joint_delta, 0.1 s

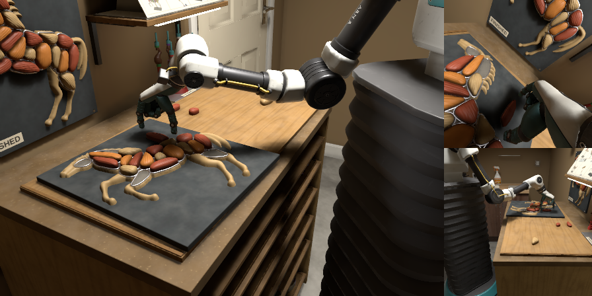R joints 16 15 89 -6 -74 34, 519 -382 63, 0 0 -100, 82 -57 0, 56, tips 15 -2 124, 15 95 126, 6 43 74, -10 40 66, -22 39 60. Torso joints 443. Base. Camera 526 513 471, -17 -86 -47, -98 20 -1

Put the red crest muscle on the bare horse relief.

R502495492489502512499t500500500i500500499m500500500r500500500l500500500 B500500500
